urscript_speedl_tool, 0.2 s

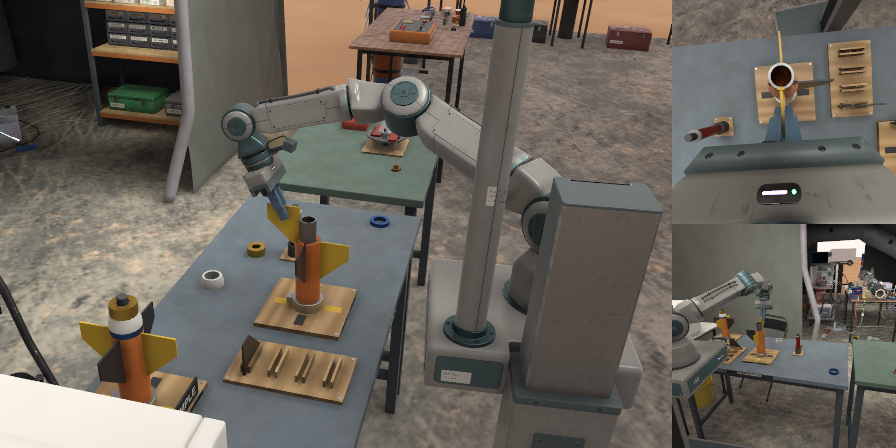R -98 677 1325, 41 91 -10, -23 0 -97, 3. Base. Camera 1685, 1 47 88, 100 -3 0

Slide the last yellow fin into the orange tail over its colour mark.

speedl(in_tool([-0.051, -0.001, 0.110, 0.00, -0.05, 0.00]), a=5)
rq_move(255)
set_base([0.000, 0.000, 0.00])
